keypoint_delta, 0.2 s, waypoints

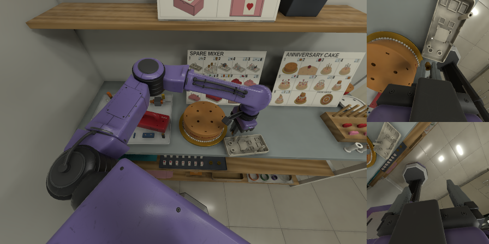R 423 250 13, 0 100 0, 86 0 -52, 94. L 227 504 300, -1 100 0, 24 0 -97, 16. Base. Head 31 55. Camera 625, 0 82 57, 100 0 0

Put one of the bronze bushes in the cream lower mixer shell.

R500500500 L511524495498500515506500485 B500500500 E499500
